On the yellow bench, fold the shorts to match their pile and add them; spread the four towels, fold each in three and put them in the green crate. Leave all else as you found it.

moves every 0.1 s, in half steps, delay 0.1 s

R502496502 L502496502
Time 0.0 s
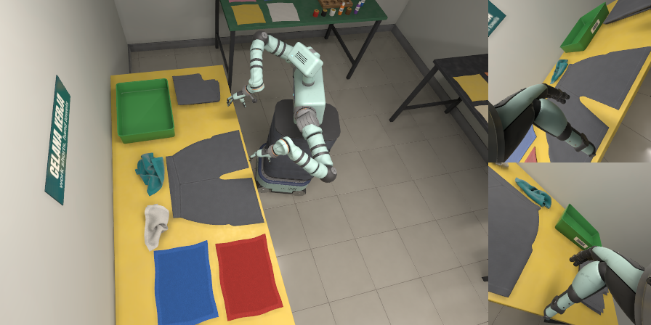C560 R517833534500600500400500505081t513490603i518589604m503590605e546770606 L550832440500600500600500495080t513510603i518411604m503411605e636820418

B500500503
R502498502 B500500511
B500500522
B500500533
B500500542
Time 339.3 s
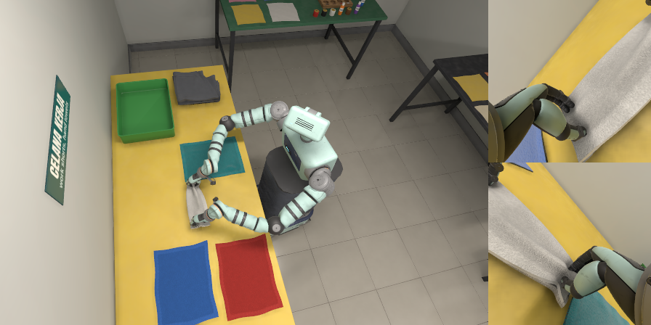C560 R463879421500600500403500477006t514535600i513553603m503554603e505833499 L474879367500600500597500523037t513486605i518437606m503437605e569840355

Rt504528483i504475488m500487495 Lt500495500i500507500m500505500
Ri503474488m500486495 Lt500494499i500508499m500505500
R502500500t504529482i502473487m500485494 Lt500494499i500508499m500505500
Lt500494499i500507499m500505500
Rt504531481i501473486m502485494 Lt500495500i500506500m500505500
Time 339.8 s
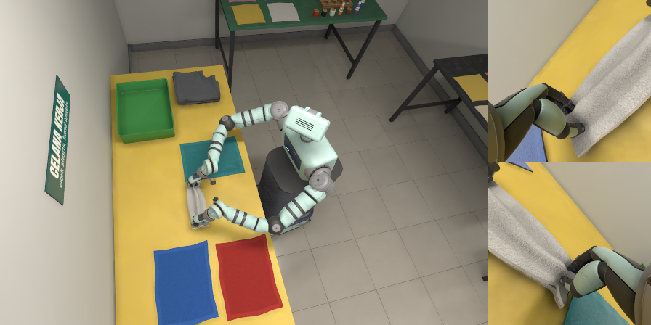C560 R462879421500600500403500477004t515535601i515552605m503552604e505833499 L474879367500600500597500523023t513481605i518446606m504444605e569840355

Ri501472486 Lt500495500i500506500m500505500
Rt503531480 Lt500494500i500506500m500506500
Rt502532479i499471485m499485492 Lt500493499i500508499m500506499
Lt500497499i499509499m500507499
Rt502533479m500485492 Li499507499m500507499
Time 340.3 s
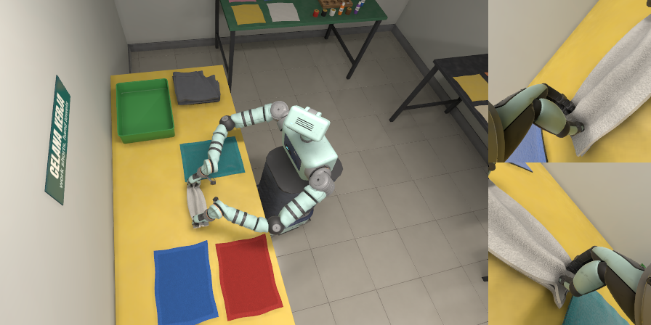C560 R462879421500600500403500477004t517534602i517551605m505550605e505833499 L474879367500600500597500523017t513480605i518451607m504450606e569840355

Li499503498
Ri499471484 Lm500507499
Rm497486493 Li500501499m500507499
Rt500533478 Li500500499m500507499
Lt501479495i499514494m501506496
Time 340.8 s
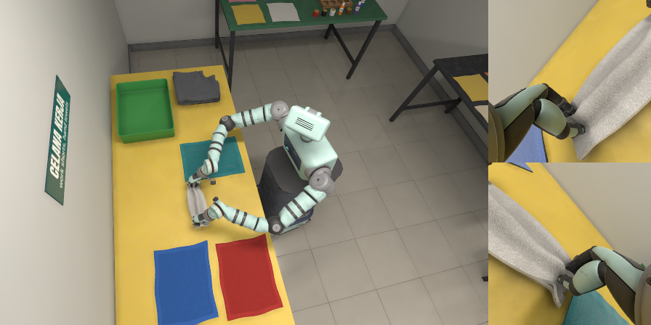C560 R463879421500600500403500477003t519534602i518551605m507549604e505833499 L474879367500600500597500523015t512483605i517456606m503455606e569840355

Ri499471484m501486493 Lt504463487i497524488m501511493
Lt506452475i496531480m501515490
Li496528481
Rt501534478 Lt506454475
Lt506454474i495528480m501514491
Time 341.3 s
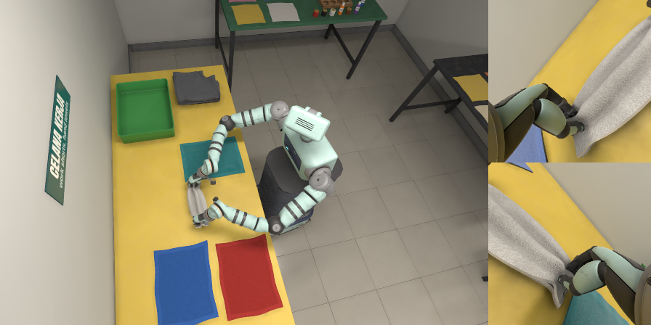C560 R463879421500600500403500477002t518534602i517551605m504548604e505833499 L474879367500600500597500523007t513480605i518461605m504459604e569840355

Lt506454474m501515491
Ri498470484m500486493 Lt506453474
hold
Lm502516491
Rt501535477i498470483m502486493
hold
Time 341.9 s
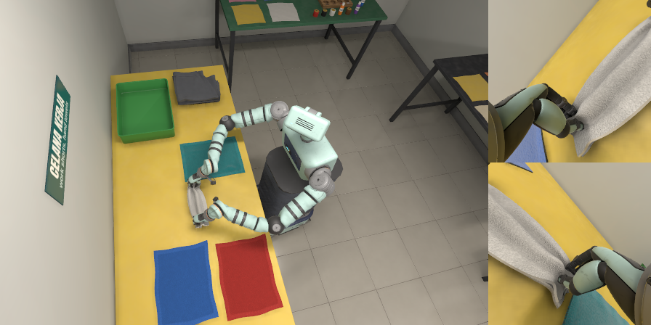C560 R463879421500600500403500477002t518534602i518551606m502547604e505833499 L474879367500600500597500523006t513479605i518459605m503459605e569840355

hold
Ri498469483 Lt506453473
Rm499486492
hold
hold
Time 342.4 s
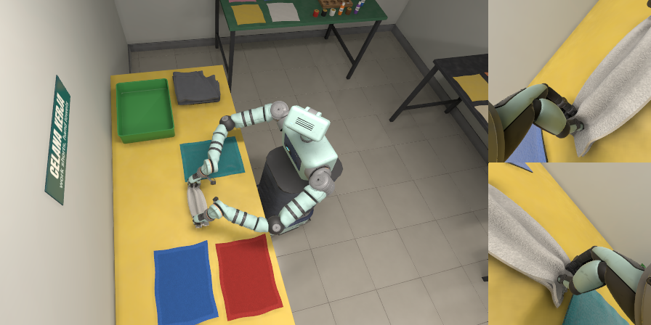C560 R463879421500600500403500477002t519534603i518551606m503547605e505833499 L474879367500600500597500523006t514479605i518459605m503460605e569840355

Rt501536476m502486492
hold
hold
hold
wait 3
R500496502500502500500 L502494498
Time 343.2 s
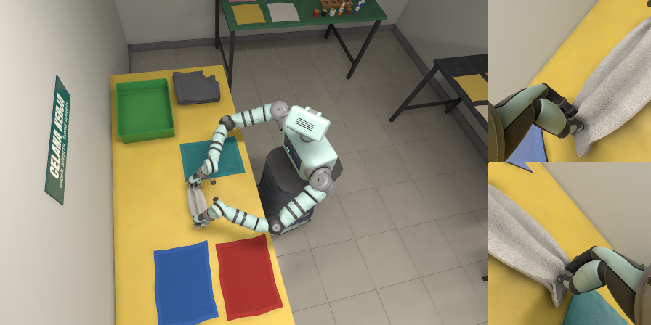C560 R463879421500600500403500477001t519534603i518551606m504546605e505833499 L474879367500600500597500523006t514479605i518459605m503460605e569840355

R500488502 L502486498
R500476500 L502474498
R502466502500500502500 L504466497m502516490
R505464503 L504462499500500500500
R502464502 L504460501
